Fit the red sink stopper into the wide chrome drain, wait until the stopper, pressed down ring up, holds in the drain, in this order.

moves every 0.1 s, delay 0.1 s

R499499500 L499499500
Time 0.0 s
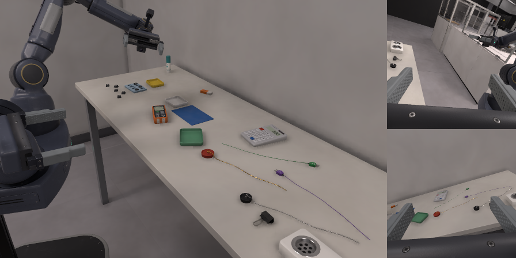C528 R443576394583507555553521418110e362517407 L458574537514507401405472485110e384531580

Re491503497
Re478509493
Re467515489
Re463519487
Re463522486
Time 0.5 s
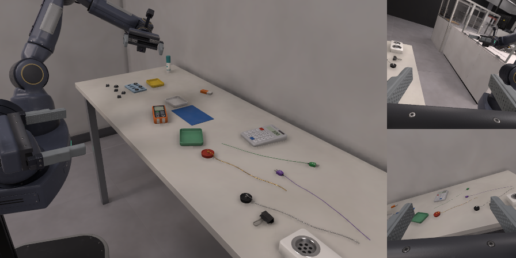C528 R443576394583507555553521418110e350523403 L458574537514507401405472485110e384531580

Re465524486
R499500500e466527485
R500501502499500500460e471525487
R506504510499501502460e485514494
R513509519498502504460
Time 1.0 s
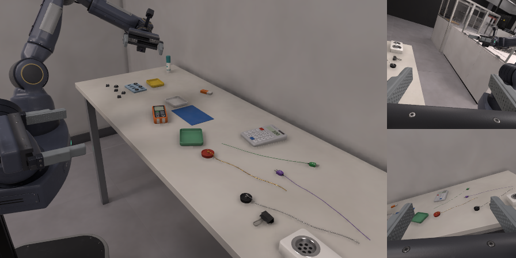C528 R444577396583508555552521417108e336534397 L458574537514507401405472485110e384531580

R521514531496503506460
R525517538495504507472
R528520542495505507500
R528521543495505507500
R527521542494505507500
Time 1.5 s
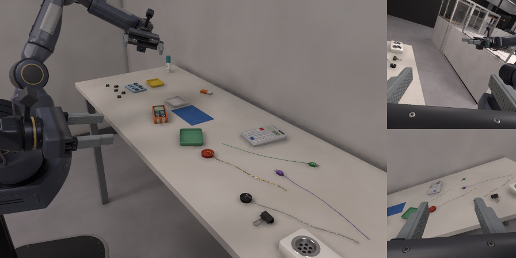C528 R459587417585523547543520412065e343530395 L458574537514507401405472485110e384531580

R526520540495505507500
R522519535496504507500
R518517530496503506500e540490491
R516515526496502505500e544478512
R518516529496503505500e554469530
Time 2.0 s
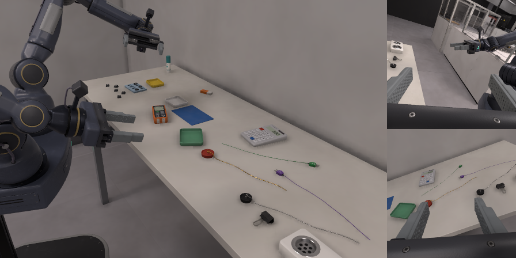C528 R469595432585535541537518409065e362525390 L458574537514507401405472485110e384531580

R522518533496504506500
R522519533496504506500
R516515524497503504500
R510510517498502503500
R507507513499502502500 L498499499
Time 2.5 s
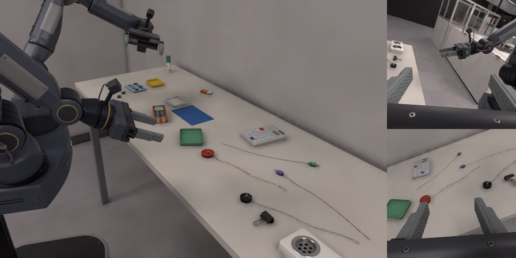C528 R479604446583545534530515406065e386516405 L458574537514507401405472485110e384531580

R508508513499502502500e522496517
R508509513499502502500e521494527
R509508514498501502500e519492541
R514512521497502504500e522492565
R520518531496503505500e526498589
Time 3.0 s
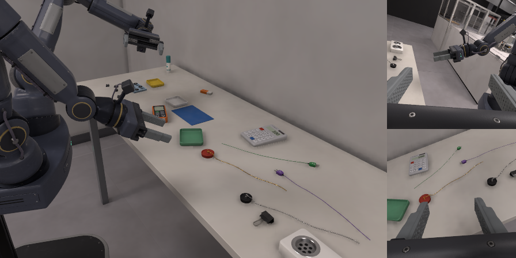C528 R484609454581550530527513405065e397513423 L458574537514507401405472485110e384531580

R525523538495504506500e524509602
R525526540495505507500e518519596
R526527541495505507500e514527585
R525529540495505507500e512532572
R525530540495504508500e512534559
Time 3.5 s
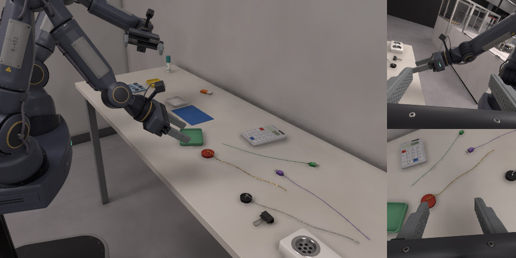C528 R498622475577561518518507402065e407523469 L458574537514507401405472485110e384531580

R525530540495504508500e514534548
R524528537495504507500e517531534
R522527534496504506500e521527521
R519522528497503505500
R513515520498503504500
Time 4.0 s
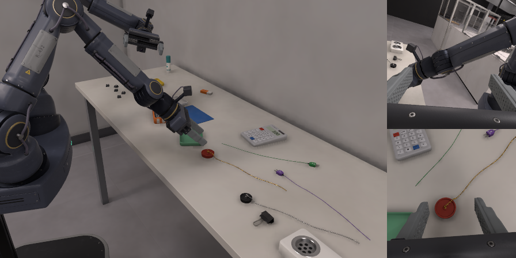C528 R510637493569572508510501401065e416538485 L458574537514507401405472485110e384531580

R507507511
R502502504
hold
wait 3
R499498498
hold
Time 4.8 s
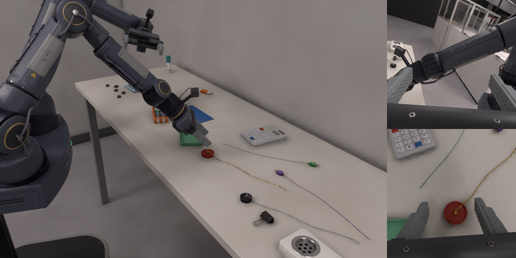C528 R512639497568573506509500400065e418540485 L458574537514507401405472485110e384531580

hold
hold
R500508498499500500460
R501516497499500500460
R502519497500500500460
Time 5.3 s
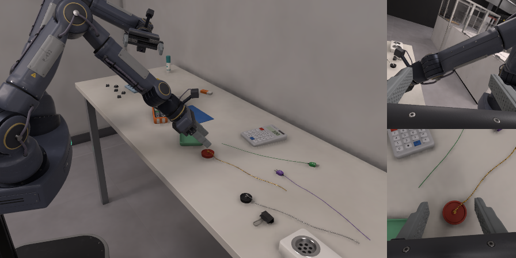C528 R513642496568573506509499400065e419542487 L458574537514507401405472485110e384531580

R502516498
R501515498501500500466
R501513499
R501507499500500500500
R500502499
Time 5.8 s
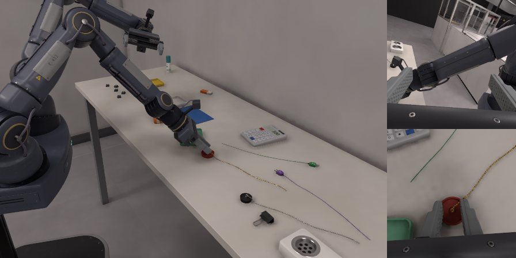C528 R514649496568573506509500400025e422548491 L458574537514507401405472485110e384531580

hold
hold
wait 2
R499499499500500500478
hold
hold
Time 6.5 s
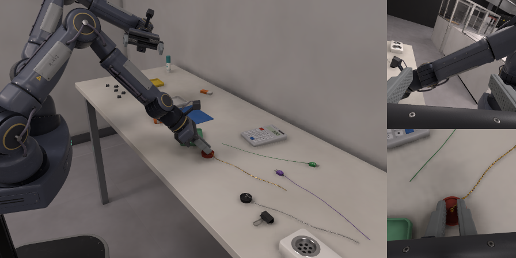C528 R514649496568573506509500400003e421548491 L458574537514507401405472485110e384531580

hold
R500494497
R502483494
R506471488500499500500
R510462480
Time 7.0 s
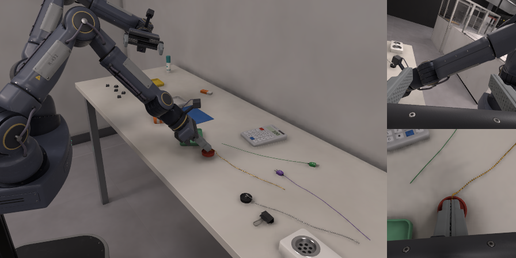C528 R514645494568573506509500400000e422543486 L458574537514507401405472485110e384531580

R516465470500498500500
R522475460500497500500
R526486453500497500500
R528494451501497500500
R528498450501496500500
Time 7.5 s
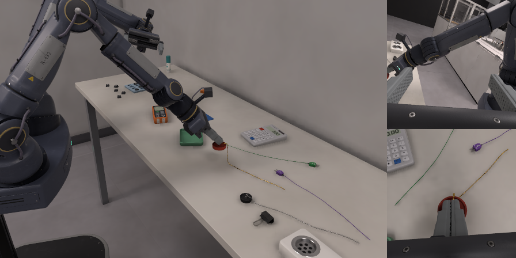C528 R525632476568573509513499401000e433533458 L458574537514507401405472485110e384531580

R527499451501496500500e528506427
R528498450500497500500e525512422
R529498449500497500500e520519420
R528498450500497500500e515525425
R527499451501497500500
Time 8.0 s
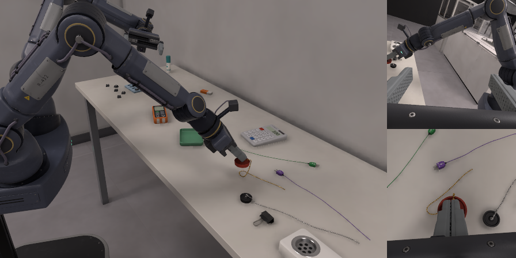C528 R540632451567574513519500402000e444540421 L458574537514507401405472485110e384531580

R528498450501497499500
R527499451501496499500
R527498451500496500500
R527499451500497500500
R527498452500497499500
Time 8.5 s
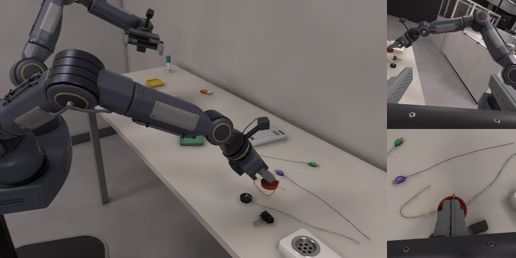C528 R554632425566574517525500403000e446560394 L458574537514507401405472485110e384530580

R525499456500497499500
R521498463500497500500
R515499473
R508498485500499499500
R503498494
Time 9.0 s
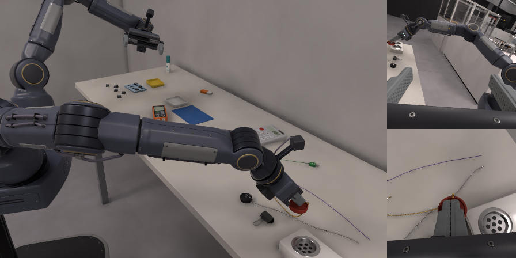C528 R565632406565574520529500404000e450575389 L458574537514507401405472485110e384530580

R500499499
hold
hold
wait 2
R498498501
R498498502
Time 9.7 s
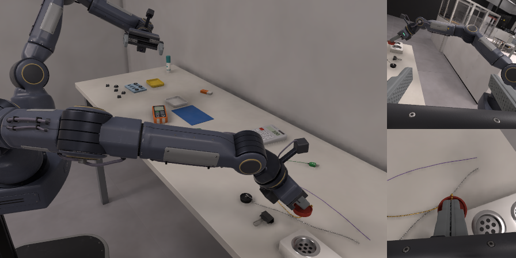C528 R565631405565573520529500404000e450575389 L458574537514507401405472485110e384530580

hold
hold
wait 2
R498501489
R497504478
R497506467
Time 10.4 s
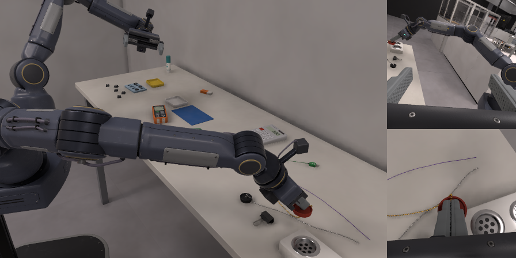C528 R565632401565573520529500404000e449576387 L458574537514507401405472485110e384530580

R497506466
R497509470
R498512480
R499513490
R499515495
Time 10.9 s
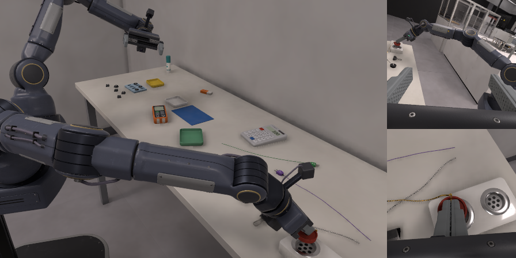C528 R564639389565573520529500404000e449584384 L458574537514507401405472485110e384530580

R499514499
R498515500
R498515500500500501500
R499516500500500502500
R498518500501500503500
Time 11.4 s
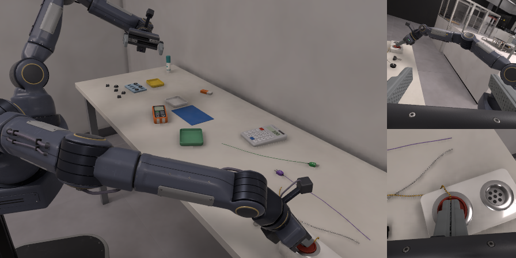C528 R564644388565573520529500404000e449588385 L458573537514507401405473485110e384530580

R498523500500500504500
R498524501
hold
hold
R498515500499499503500
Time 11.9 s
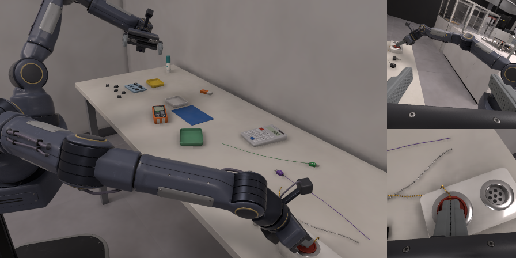C528 R564644388566573520529501404000e450589385 L458574537514507401405473485110e384531580

R498507500499499502500
R498503500499500501500
R498499501499500500500
R498498500
R498497500
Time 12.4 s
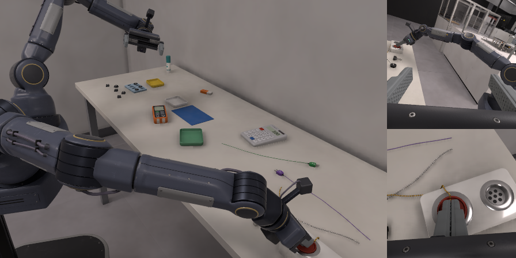C528 R564644388566573520529500404000e449587384 L459574537514507401405472485110e384531580

hold
hold
R498498501
R498499501500500500524
hold
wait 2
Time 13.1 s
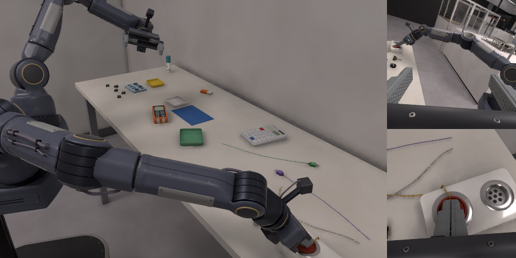C528 R564644388565573520529500404013e449587384 L458574537514507401405472485110e384530580

R499500500
R499500500
R499498500
R499491500
R497480500500500500540
R492469499500500500540
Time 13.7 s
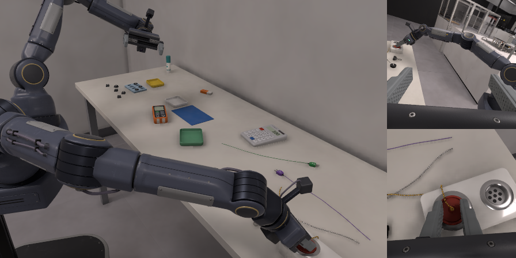C528 R564642388565573520529500404024e448585384 L458574537514507401405472485110e384530580

R485463496500500500540
R481463495500500500540
R480465494500500500533
R483473496
R488482497
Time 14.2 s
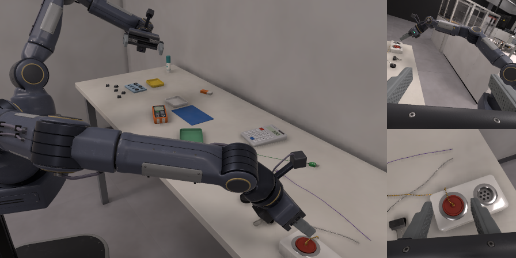C528 R557625386565573520529500404066e439572378 L458574537514507401405472485110e384531580

R494491499
hold
hold
hold
hold
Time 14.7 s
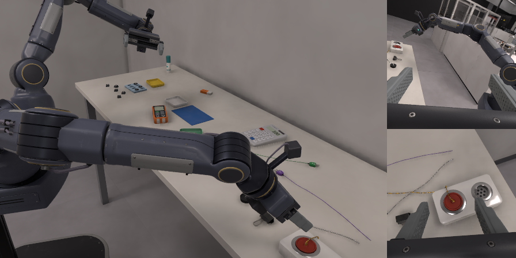C528 R555622385565573520529500404066e438570377 L458574537514507401405472485110e384531580

hold
hold
hold
hold
hold
